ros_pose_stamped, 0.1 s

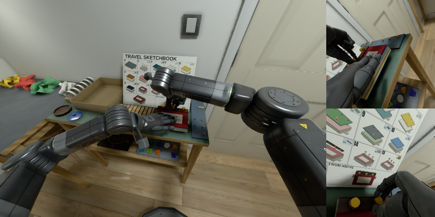R 596 -10 879, 1 5 -100, 79 -62 -2, 14, tips 15 31 124, 24 61 125, 6 61 125, -9 40 61, -21 39 55. L 453 57 831, 9 -8 -99, -67 73 -12, 30, tips 56 -104 75, 27 -143 96, 5 -154 101, -18 -145 98, -40 -123 85. Base. Head 4 33. Camera 171 10 1259, 73 6 -68, 7 -100 -1
right_pose: {position: {x: 0.5960, y: -0.0099, z: 0.8793}, orientation: {x: -0.900, y: -0.436, z: -0.013, w: 0.019}}
right_gripper: {position: 0.0144}
right_thumb: {thumb_x: 0.0145, thumb_y: 0.0315, thumb_z: 0.1241}
right_index: {index_x: 0.0244, index_y: 0.0607, index_z: 0.1252}
right_middle: {middle_x: 0.0055, middle_y: 0.0610, middle_z: 0.1250}
right_ring: {ring_x: -0.0094, ring_y: 0.0400, ring_z: 0.0607}
right_little: {little_x: -0.0212, little_y: 0.0392, little_z: 0.0547}
left_pose: {position: {x: 0.4533, y: 0.0568, z: 0.8312}, orientation: {x: -0.362, y: 0.930, z: -0.054, w: 0.026}}
left_gripper: {position: 0.0301}
left_thumb: {thumb_x: 0.0559, thumb_y: -0.1035, thumb_z: 0.0749}
left_index: {index_x: 0.0271, index_y: -0.1433, index_z: 0.0965}
left_middle: {middle_x: 0.0048, middle_y: -0.1539, middle_z: 0.1014}
left_ring: {ring_x: -0.0180, ring_y: -0.1450, ring_z: 0.0976}
left_little: {little_x: -0.0397, little_y: -0.1227, little_z: 0.0850}
base: {forward: 0.0000, left: 0.0000, turn_left: 0.000}
head: {pan: 0.068, tilt: 0.571}

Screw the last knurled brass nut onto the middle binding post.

right_pose: {position: {x: 0.5965, y: -0.0128, z: 0.8791}, orientation: {x: -0.760, y: -0.650, z: -0.016, w: 0.016}}
right_gripper: {position: 0.0181}
right_thumb: {thumb_x: 0.0154, thumb_y: 0.0298, thumb_z: 0.1241}
right_index: {index_x: 0.0244, index_y: 0.0628, index_z: 0.1251}
right_middle: {middle_x: 0.0055, middle_y: 0.0623, middle_z: 0.1250}
right_ring: {ring_x: -0.0095, ring_y: 0.0401, ring_z: 0.0608}
right_little: {little_x: -0.0204, little_y: 0.0393, little_z: 0.0545}
left_pose: {position: {x: 0.4513, y: 0.0578, z: 0.8214}, orientation: {x: -0.364, y: 0.931, z: -0.024, w: 0.010}}
left_gripper: {position: 0.0147}
left_thumb: {thumb_x: 0.0560, thumb_y: -0.1039, thumb_z: 0.0752}
left_index: {index_x: 0.0272, index_y: -0.1432, index_z: 0.0965}
left_middle: {middle_x: 0.0050, middle_y: -0.1329, middle_z: 0.1194}
left_ring: {ring_x: -0.0179, ring_y: -0.1444, ring_z: 0.0982}
left_little: {little_x: -0.0400, little_y: -0.1220, little_z: 0.0856}
